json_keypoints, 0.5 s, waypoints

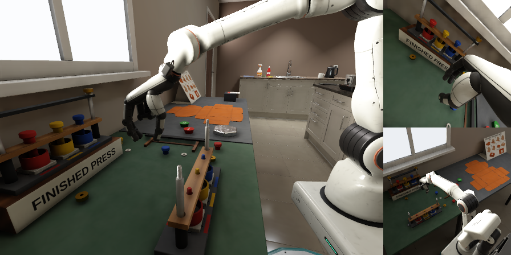R 676 -90 122, -1 -1 -100, 98 -20 -1, 44, tips 21 33 176, 34 99 178, 9 99 178, -14 57 94, -30 55 84. Base. Camera 509 453 337, 4 -94 -33, -100 -4 0
{"arm": {"points": [677.2, -89.4, 242.4, 644.2, -83.8, 122.8, 707.0, -96.8, 122.1], "thumb": [20.8, 33.4, 176.3], "index": [33.5, 98.7, 177.9], "middle": [8.7, 99.0, 177.9], "ring": [-14.2, 56.7, 93.6], "little": [-30.1, 55.2, 84.3]}, "base": [0.0, 0.0, 0.000]}

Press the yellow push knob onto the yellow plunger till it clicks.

{"arm": {"points": [805.7, -228.0, 216.7, 774.4, -222.4, 96.6, 837.3, -235.5, 96.8], "thumb": [20.9, 33.2, 176.3], "middle": [8.7, 99.1, 177.9], "ring": [-14.3, 56.7, 93.6], "little": [-30.3, 55.6, 84.6]}}
